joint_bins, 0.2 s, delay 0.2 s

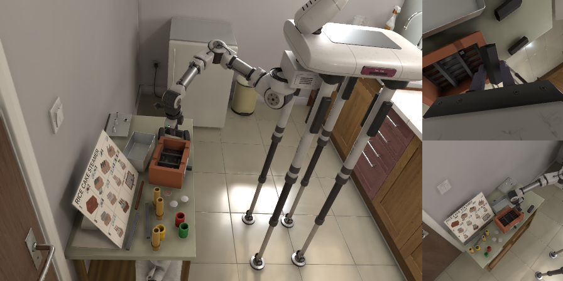R joints 41 106 -104 106 99 -89 79, 702 23 164, -9 -28 -95, -29 -91 30, 30. Torso joints 666. Base. Camera 712 1255 1113, -12 -77 -62, -99 6 12

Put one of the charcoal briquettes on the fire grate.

124 124 125 126 125 130 129 63 128 128 128 128
